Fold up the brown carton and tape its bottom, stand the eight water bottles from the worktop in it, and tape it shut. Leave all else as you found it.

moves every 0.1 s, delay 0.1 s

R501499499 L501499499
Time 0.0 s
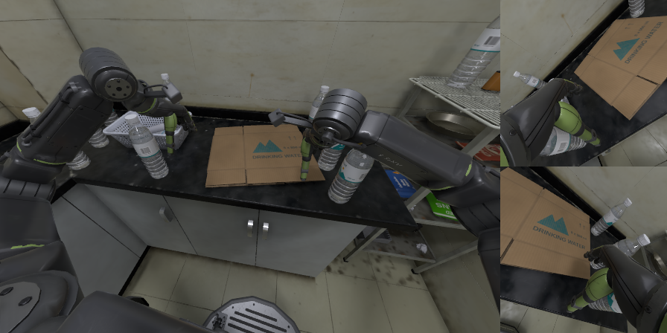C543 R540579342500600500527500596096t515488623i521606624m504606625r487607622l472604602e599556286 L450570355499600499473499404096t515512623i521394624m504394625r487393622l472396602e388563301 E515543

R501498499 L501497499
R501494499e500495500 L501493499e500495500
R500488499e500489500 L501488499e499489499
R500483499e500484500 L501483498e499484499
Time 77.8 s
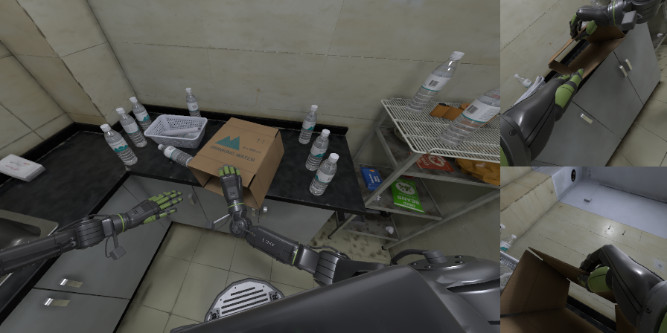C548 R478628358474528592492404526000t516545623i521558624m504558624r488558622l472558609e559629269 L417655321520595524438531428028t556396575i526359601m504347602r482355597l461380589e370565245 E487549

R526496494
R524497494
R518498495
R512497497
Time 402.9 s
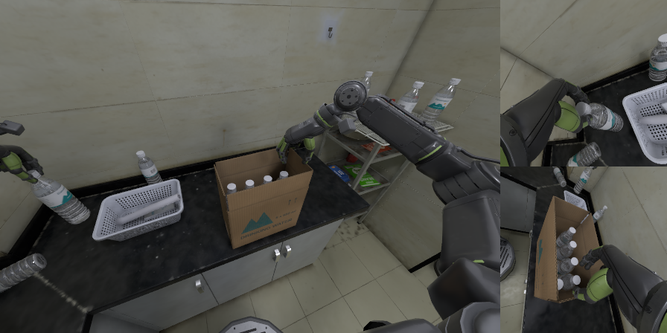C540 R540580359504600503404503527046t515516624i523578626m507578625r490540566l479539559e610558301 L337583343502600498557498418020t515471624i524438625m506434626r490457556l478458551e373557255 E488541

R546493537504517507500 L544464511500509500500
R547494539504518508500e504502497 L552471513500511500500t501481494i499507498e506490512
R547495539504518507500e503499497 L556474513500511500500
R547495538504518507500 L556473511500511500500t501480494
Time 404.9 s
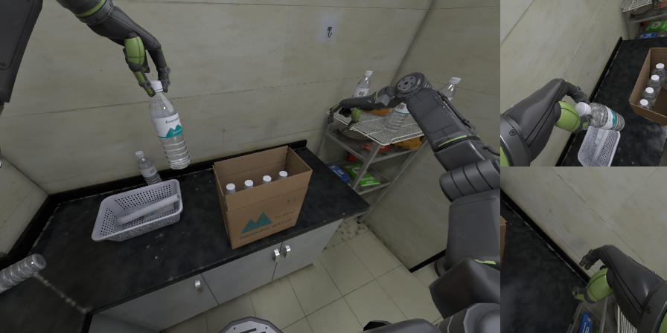C541 R587574400485597520443474578046t515516624i523578626m507578625r490540566l479539559e608557302 L452527353499600498469497405020t515471624i523438625m506435626r490457556l478458551e410528290 E488541

R499498498 L558494488500515500500e528489508
L558496487500516499500t501478492i499508497m499515493e524483503
L556498486500515499500e524484502
L551497486500514499500t501479493i499507498e528491505
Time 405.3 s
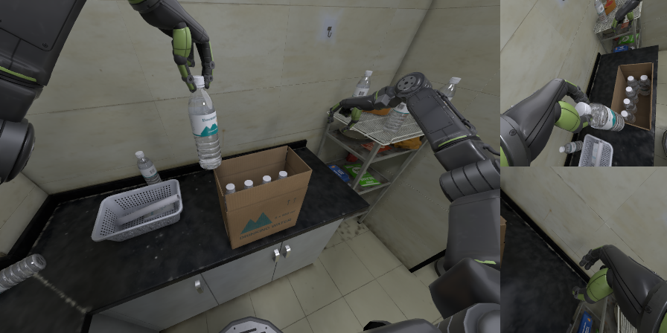C541 R587574400485597520443474578046t515516624i523578626m507578625r490540566l479539559e607557302 L478525348499600498448497415019t515471624i524438624m506435626r490457556l478458551e421523292 E488541

L539497488500511500500e525497505
L526498491500507500500e519499504
L512498495500503499500t501480494e510499502
hold
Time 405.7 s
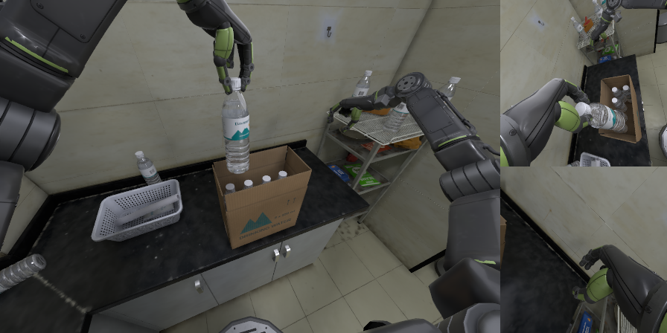C541 R586574400484597520443474578046t515516624i523578626m507578625r490540566l479539559e607557302 L493525345498600498436497423019t515471624i524438625m506435626r490457556l478458551e428522294 E488541

L497497498
hold
Lt501482494i499506498m500514494
hold
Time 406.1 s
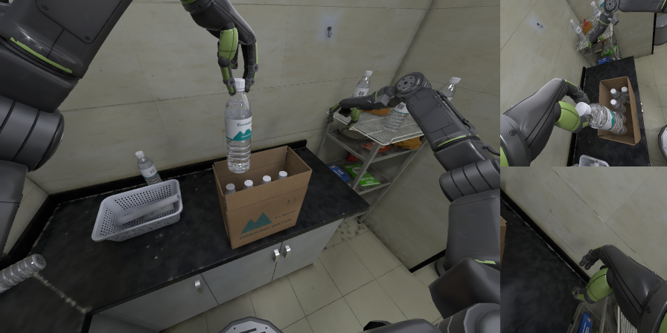C541 R586574400485597521442474578046t515516624i523578626m507578625r490540566l479539559e608557302 L494525345499600498436498423020t515471624i524438625m506435626r490457556l478458551e428522294 E488541

R499498498 L499497497i499505498m499513494
L498498497
L497498497
Lt501481494i498507498m500515494
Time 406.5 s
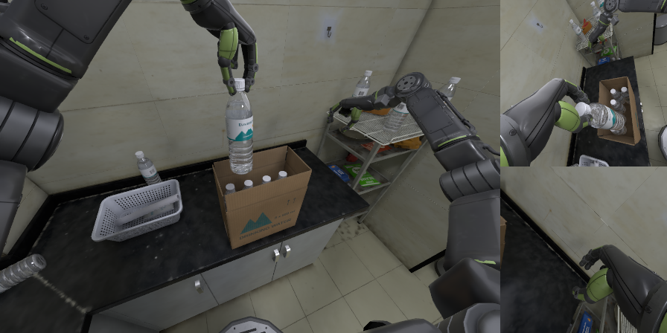C541 R586574400484597520443474578046t515516624i523578626m507578625r490540566l479539559e607557302 L493525344499600498436498423020t515471624i524438624m505435626r490457556l478458551e427522294 E488541

Lt501479493m500515493
Li499508498
L500498498
L499504498i499507498
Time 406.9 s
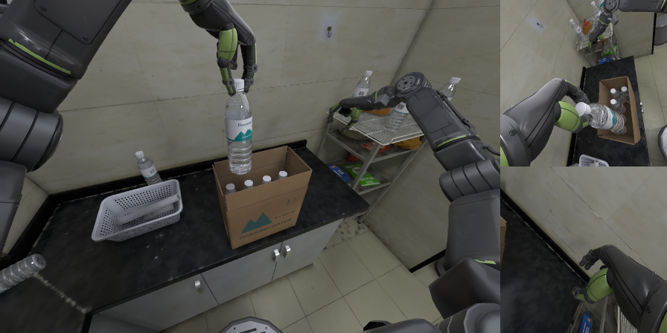C541 R586574400485597521442474578046t515516624i523578626m507578625r490540566l479539559e607557302 L493525344499600498436498423019t515471624i524439625m506435626r490457556l478458551e427522294 E488541

L498513497t501480494
L498525495t501481494i499506498m500514494
L499534493t501482494
L498540490i499505498
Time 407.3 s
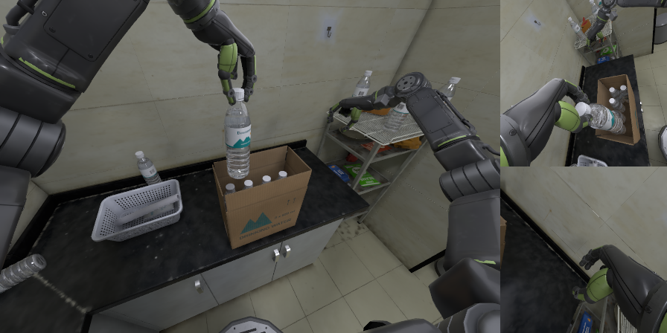C541 R586574400484597521443474578046t515516624i523578626m507578625r490540566l479539559e607557302 L493534344499600498436498423019t515471624i524439625m506435626r490457556l478458551e422530295 E488541

L498541486t500483495
L496541484m500513494e482526500
L495538484e483522498
L494538485t501482494m500514494
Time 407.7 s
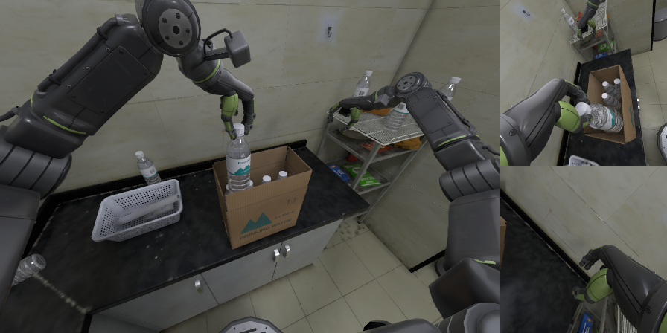C541 R586574400484597520443474578046t515516624i523578626m507578625r490540566l479539559e607557302 L492553338499600498437498423020t515471624i524438625m506435626r490457556l478458551e414541295 E488541

L495538487499500501500
L498539492499500502500t501481493i499506498
L501540496499500502500
L502540498499500502500
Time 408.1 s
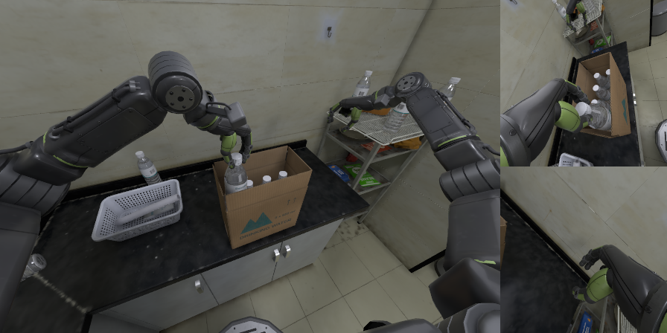C541 R587574400485597521443474578046t515516624i523578626m507578625r490540566l479539559e608557302 L491571334497600498437496423020t515471624i524438625m506435626r490457556l478458551e410552295 E488541

L503540498499500502500t501478493i498508498m500516493
L502538498499500502500t501476492i498508497m499517492
L501538498m499517492
L500538498t501478493i499507498m500515493e498520497
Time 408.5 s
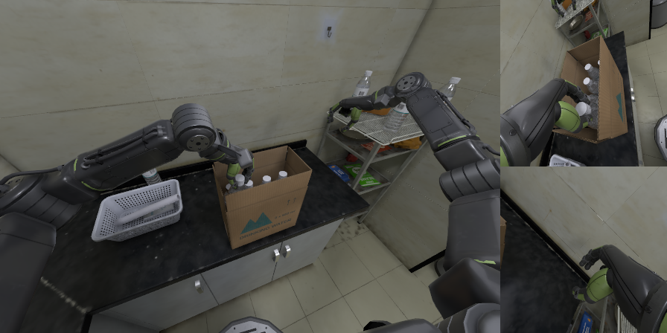C541 R586574400484597520443474578046t515516624i523578626m507578625r490540566l479539559e607557302 L492590334494600496437493423019t515471624i524439625m505435626r490457556l478458551e409562294 E488541

L500537498t501479493i499506498e499518497
L499531498
L497526498t501480494m499515494
L496519497m499514494
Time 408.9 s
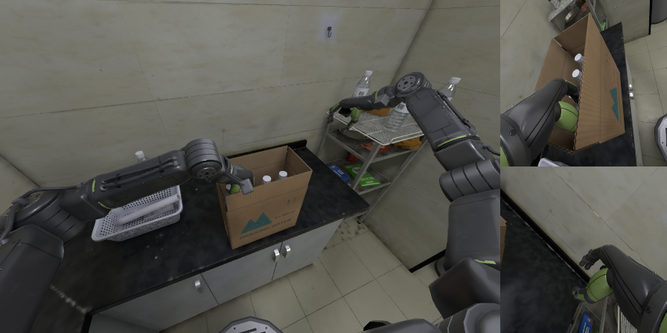C541 R586574400485597520443474578046t515516624i523578626m507578625r490540566l479539559e608557302 L492606334494600496437493423020t515471624i524439625m507434626r490457556l478458551e408569292 E488541

L496513496
L496506496
L497502496t502481494i499505498
L498502497
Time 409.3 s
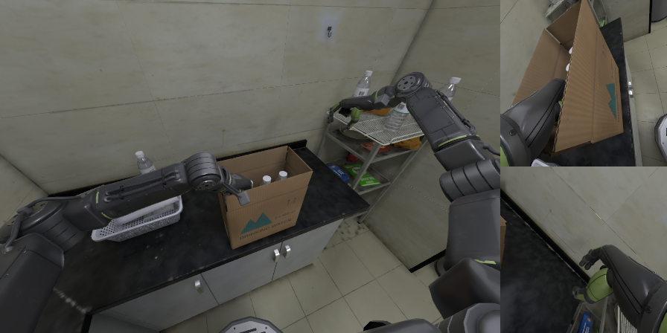C541 R587574400485597521443474578046t515516624i523578626m507578625r490540566l479539559e608557302 L491611334494600496437494423020t515471624i524439624m506435625r490457556l478458551e407572291 E488541

hold
Lt502479493i499506498m499515493
Lt502478492m499516493
L499498499500500500500t502477492
hold
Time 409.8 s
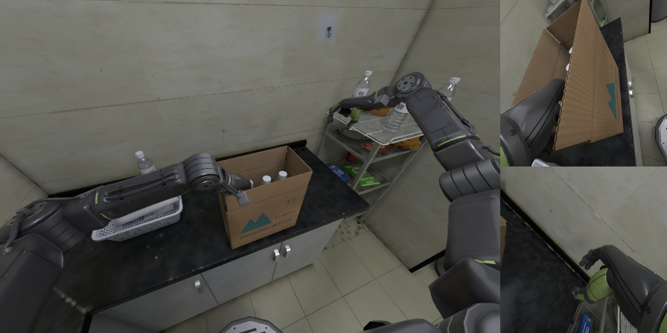C540 R586574400485597521443474578046t515516624i523578626m507578625r490540566l479539559e607557302 L491611334494600496436494423019t515471624i524439624m506435625r490457556l478458551e406572291 E488541

hold
hold
L499497498500500500500
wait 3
Lt502478492
L500499499t501489497i499503499m500508497
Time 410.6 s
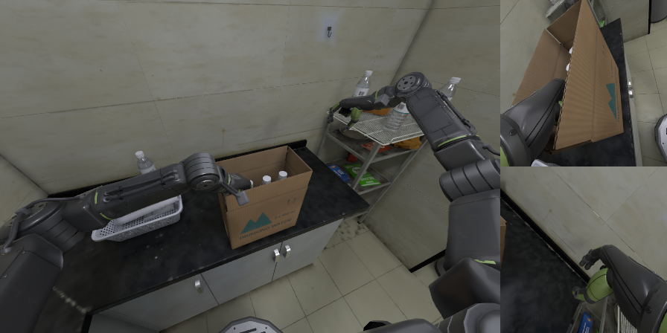C541 R586574400485597521443474578046t515516624i523578626m507578625r490540566l479539559e607557302 L491611334495600496436494423020t515471624i524439624m506434625r490457556l478458551e406572291 E488541

Lt500501500i500499500m500499500
L499499498t500502500i500498500m500497500
Lt500504500i500496500m500495500
Lt500511500i500487501m500489500r500501502l500501502
Lt500514500i500486501r500501504l500501503
Lt501512500r500503505l501502506
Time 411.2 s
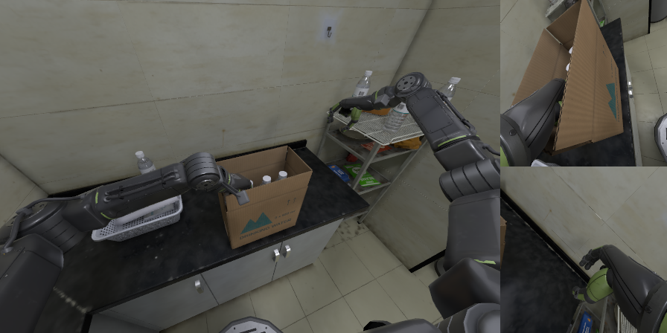C541 R587574400485597520443474578046t515516624i523578626m507578625r490540566l479539559e607557302 L491611334495600496436493423038t515479624i524429625m506425625r490458557l478459552e406572291 E488541

Lt501508500m501499500r500501506l500501504
Ll500500502
Lt501501500r500499503l500500502
Lr500500502
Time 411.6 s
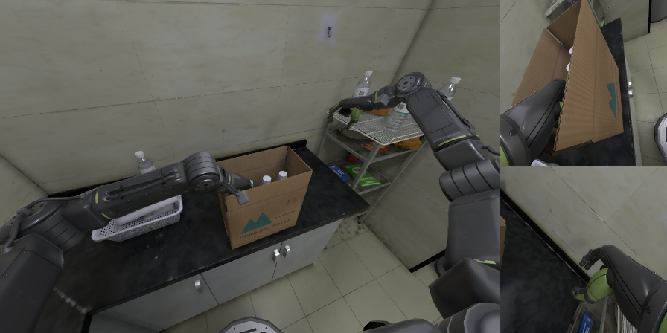C541 R586574400485597520443474578046t515516624i523578626m507578625r490540566l479539559e607557302 L491611334495600496436493423052t515489624i524423625m506422625r490459564l478460556e407572291 E488541

Lt501498500r500500502
Lt501498500l501500501
Lt500497500l501500501
Lt500497500
Lt500497500l500501501
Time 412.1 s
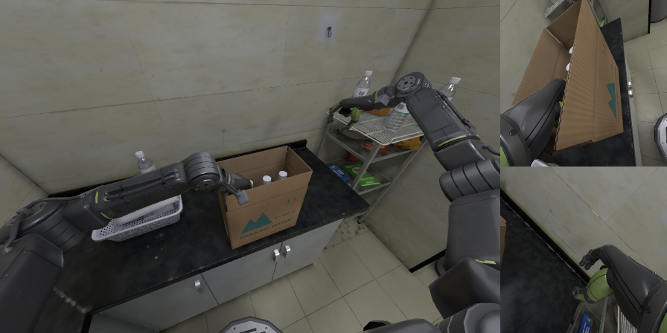C541 R587574400485597521443474578046t515516624i523578626m507578625r490540566l479539559e608557302 L491611334495600496436493423049t515487624i524423625m507422625r490459566l479460559e407572291 E488541

L500500497t500497500
L499501496501500501500
L499500496t501498499
L500497497t501498499
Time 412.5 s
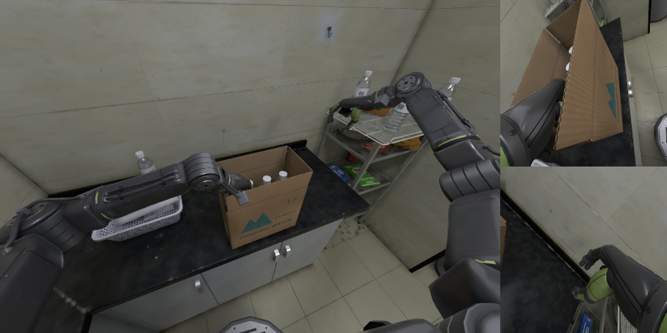C541 R587574400485597521443474578046t515516624i523578626m507578625r490540566l479539559e607557302 L491611334494600496436493423047t515484624i524423625m507422625r490459566l479461560e407572291 E488541

L500491498
L501482499
L501472501
L502464503t500500501
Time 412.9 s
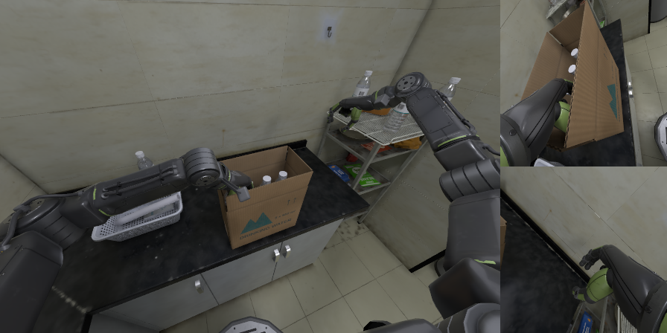C540 R587574400485597521443474578046t515516624i523578626m507578625r490540566l479539559e608557302 L491605334494600496436493423046t516483624i524423625m507422625r490459566l479461560e407569292 E488541

L501457505
L500452507500499500500t499501501
L496452510500498498500
L491454513500497494500
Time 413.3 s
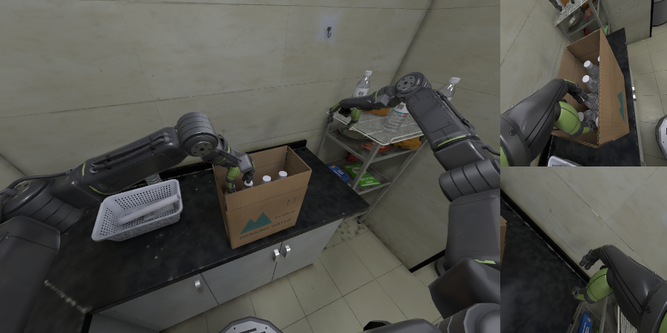C540 R586574400484597521443474578046t515516624i523578626m507578625r490540566l479539559e607557302 L491585338495600496437494422047t515484625i524423625m507422625r490459566l479461560e410558295 E488541

L480463520500494490500
L469473527500491486500e481498490
R498498498 L459485530501489484500
L451494531502487484500
